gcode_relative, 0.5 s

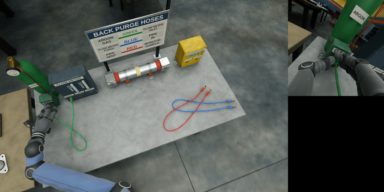R 862 -58 73, 89 -29 -35, -12 -89 43, 4, tips 0 -14 174, 15 4 174, -15 21 178. Base. Camera 326 -429 992, 35 -17 -92, -45 -89 -1

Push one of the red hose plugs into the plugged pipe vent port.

G91 G1 X-41.2 Y-19.3 Z27.0 A0.9 B2.0 C-3.2 S18.9
M100 (thumb) 0.0 -3.6 1.3
M100 (index) 0.0 7.5 2.8
M100 (middle) 0.0 -4.6 0.0
